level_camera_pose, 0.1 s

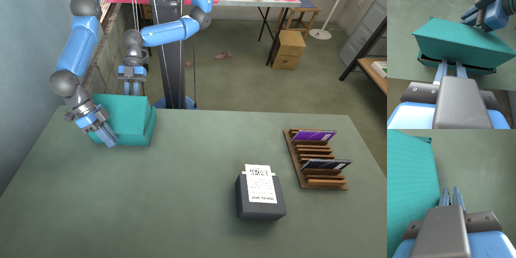R -274 552 364, 44 82 -36, -6 -38 -92, 12. L -233 522 539, -4 65 -76, -100 0 6, 22. Base. Camera 1455, 1 80 60, 100 -1 0
R431638341544582464494462408012 L442630385496565424400500506022 B500500500

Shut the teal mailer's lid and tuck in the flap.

R432641341544582464494462408013 L442630384496567426400500506022
